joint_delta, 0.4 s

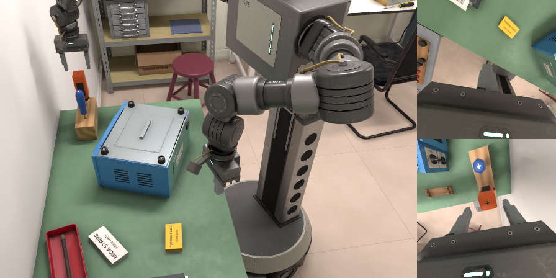R joints 106 36 -125 65 -72 22 48, 617 -431 253, 0 0 -100, 94 -33 0, 70. L joints 118 47 -126 116 -69 10 -28, 470 351 271, 0 0 -100, -5 -100 0, 0. Torso joints 835. Base. Camera 838 907 1040, -38 -64 -67, -87 50 2

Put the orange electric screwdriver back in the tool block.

R502498499497497503498500 B500500500
